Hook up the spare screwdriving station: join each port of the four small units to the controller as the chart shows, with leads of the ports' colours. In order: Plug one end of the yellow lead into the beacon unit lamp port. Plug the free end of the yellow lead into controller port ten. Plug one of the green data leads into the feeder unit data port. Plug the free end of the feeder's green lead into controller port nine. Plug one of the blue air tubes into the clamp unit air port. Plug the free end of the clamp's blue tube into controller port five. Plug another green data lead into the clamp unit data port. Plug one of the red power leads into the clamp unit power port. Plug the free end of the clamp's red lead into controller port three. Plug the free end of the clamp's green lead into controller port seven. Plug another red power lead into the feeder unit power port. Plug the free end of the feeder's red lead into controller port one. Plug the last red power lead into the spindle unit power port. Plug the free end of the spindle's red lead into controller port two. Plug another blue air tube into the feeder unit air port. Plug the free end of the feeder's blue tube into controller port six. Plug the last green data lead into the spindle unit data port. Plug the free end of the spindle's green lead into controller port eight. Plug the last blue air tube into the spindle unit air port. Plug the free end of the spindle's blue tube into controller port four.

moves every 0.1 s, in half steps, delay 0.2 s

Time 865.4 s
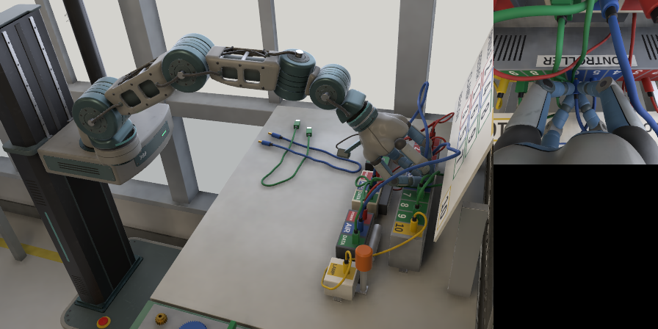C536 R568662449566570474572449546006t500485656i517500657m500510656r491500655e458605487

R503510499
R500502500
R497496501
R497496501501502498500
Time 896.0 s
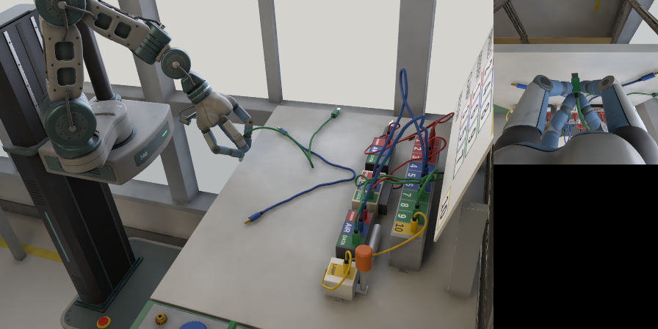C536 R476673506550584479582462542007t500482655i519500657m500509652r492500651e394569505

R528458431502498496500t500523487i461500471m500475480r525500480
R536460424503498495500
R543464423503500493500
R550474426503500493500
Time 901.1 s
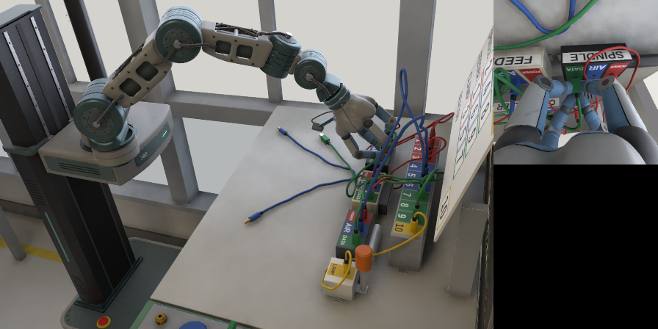C536 R559672488562577484575449542007t500483655i520500657m500509652r492500651e452595502

R503526499
R502514501
R500508500
R497502501
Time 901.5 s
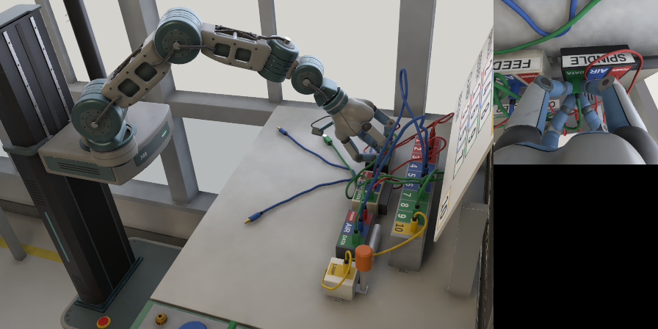C536 R559674488564575483573447542007t500483655i520500657m500509652r492500651e452595502

R496494500
R496492500
hold
hold
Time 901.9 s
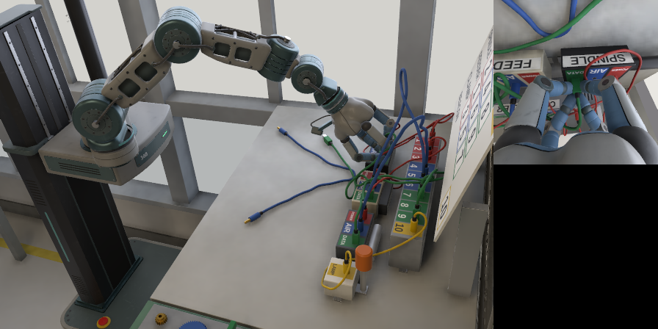C536 R558673488563576484574447542007t500483655i520500657m500509652r492500651e451595502

R498500499
R500504500i461500472m500475481r525500481
R498502499t500516491i470500480m500484488r516500488
R498498499t500502498i489500493m500502500r497500500
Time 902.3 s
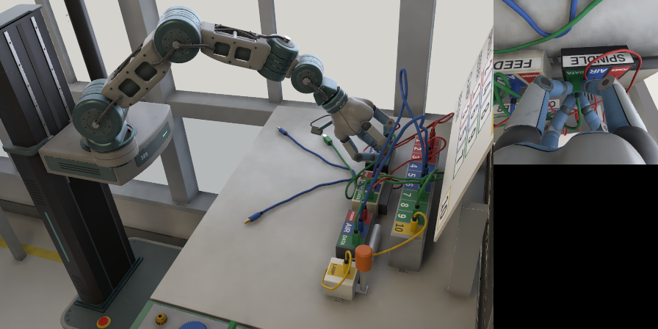C536 R558673488564575483573447542007t500483655i520500657m500509652r492500651e451595502

Rt500492502i504500499m500516505r484500505
Rt500491503i506500500m500516506r483500506
Rt500491503i506500501r485500505
R498498499i505500501r490500503
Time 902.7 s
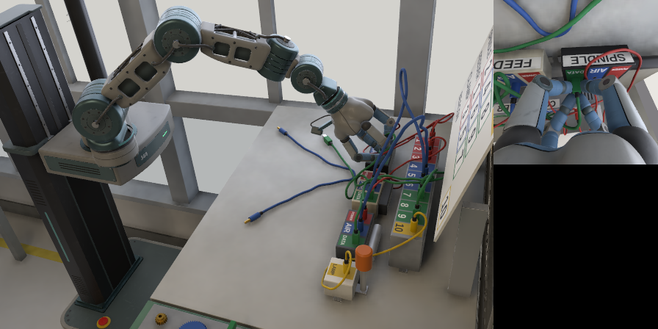C536 R558673488564575483573447542014t500480655i522500657m500513653r488500653e451595502

R493490501t500499501i502500501r493500502
R485478504t500499500
R477462507t500501500i499500500m500501500
R474454512502502501500t500501499
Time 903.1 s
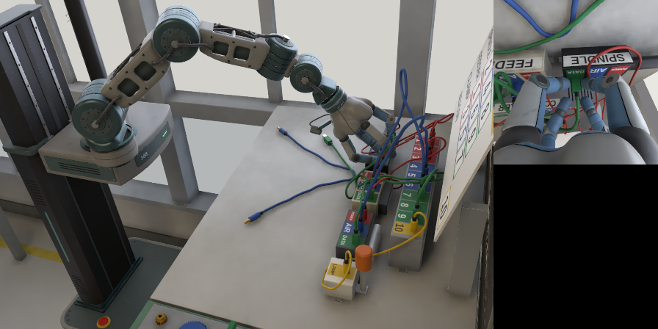C536 R558672488564575483574447543034t500472658i527500658m500525658r473500658e450594502

R473464520508512506500r502500500
R475480530516522514500r503500499
R478492536520526518500
R481498535520528518500
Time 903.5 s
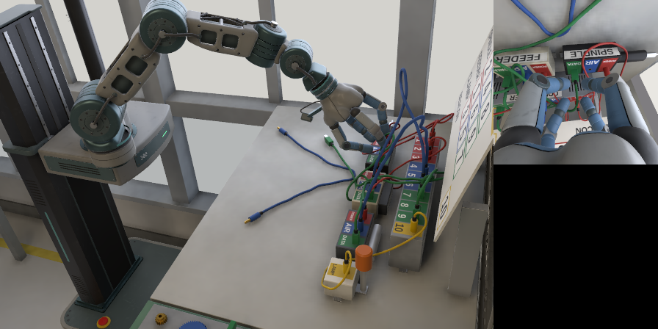C536 R552664491562577483576447538034t500473657i527500658m500526658r471500658e445588503

R481502535521528517500
R481502535521528517500
R479502534520526518500
R481500535520526518500
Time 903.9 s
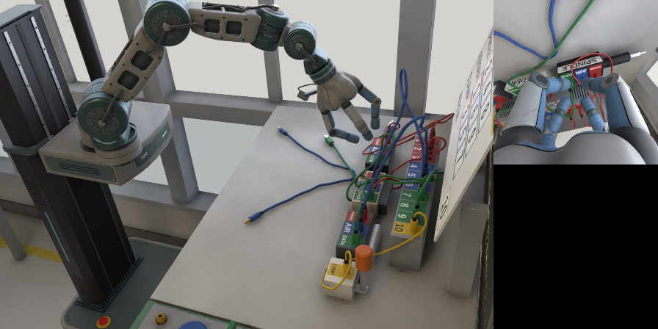C536 R547664498549586484587453515034t500473657i526500658m500526658r473500658e447587507

R481500535521528517500
R479502534521528517500
R479502534521526517500e513512500
R481504535520526518500
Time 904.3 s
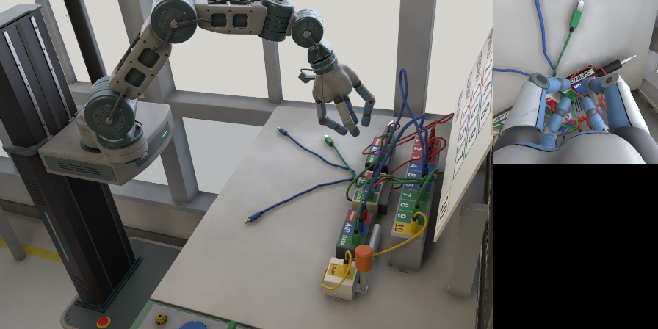C536 R543664506535593490593464490034t500473657i526500658m500526658r473500658e450587510

R478512536517526519500
R477526540516524523500
R478548543510516525500
R477564540503508526500
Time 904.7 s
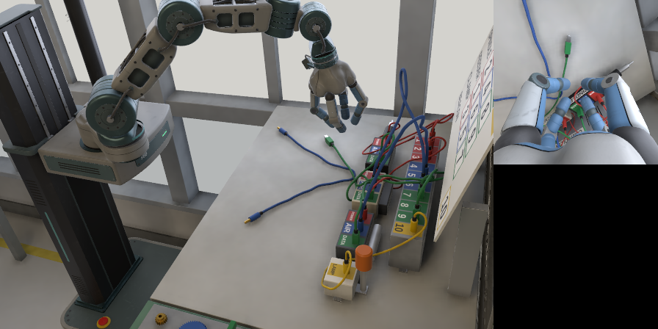C536 R537666514521598498592480467034t500473657i526500658m500526658r473500658e453589510

R482560534499502522500
R487544523498500514500
R492524512
R498508504501500503500
